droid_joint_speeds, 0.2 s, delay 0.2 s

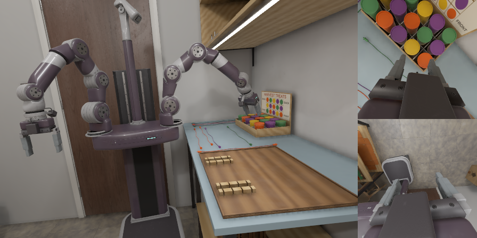R joints 35 -14 34 116 0 44 -35, 274 -341 129, 0 0 -100, 0 -100 0, 94. L joints 82 9 33 89 -38 29 67, 60 667 137, -24 44 -86, 88 48 0, 61. Torso joints 609. Base. Camera 1031 80 347, -97 15 -20, 17 98 -8

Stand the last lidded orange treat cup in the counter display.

[0.00, 0.00, 0.00, 0.00, 0.00, 0.00, 0.00, 0.00, 0.63, 0.26, -0.41, -0.11, 1.11, 0.14, -1.87, 0.00, 0.000, 0.000, 0.000, 0.00]
